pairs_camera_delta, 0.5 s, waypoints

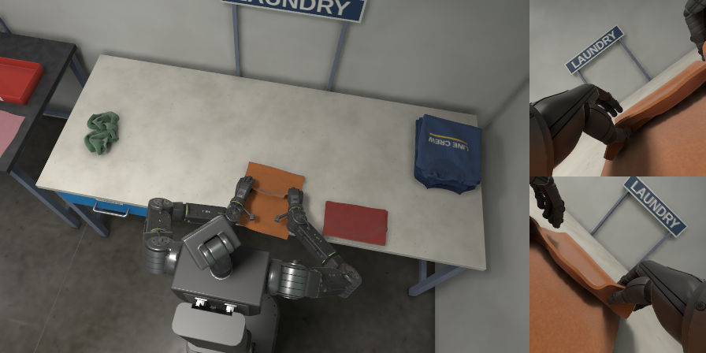R 115 78 1787, -1 -5 100, 2 -100 -5, 0, tips 15 33 106, 19 47 107, 4 44 107, -11 38 103, -23 40 92. L -58 40 1805, 28 -23 93, -20 94 29, 29, tips 13 -20 104, 17 -60 105, 3 -61 105, -10 -60 102, -23 -62 91. Base. Camera 2467, 2 -45 -89

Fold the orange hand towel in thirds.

R: position x=+0 y=+0 z=+0 grip=+1 thumb thumb_x=+1 thumb_y=+30 thumb_z=-13 index index_x=-3 index_y=-19 index_z=-8 middle middle_x=+0 middle_y=-11 middle_z=-6 ring ring_x=+0 ring_y=+0 ring_z=+0 little little_x=+0 little_y=+0 little_z=+0 | L: position x=-1 y=+6 z=+1 grip=-13 thumb thumb_x=+0 thumb_y=-6 thumb_z=+0 index index_x=+0 index_y=+7 index_z=+0 middle middle_x=+0 middle_y=+9 middle_z=+0 ring ring_x=+0 ring_y=+6 ring_z=+0 little little_x=+0 little_y=+6 little_z=+0 | base forward=+0 left=+0 turn_left=+0.0
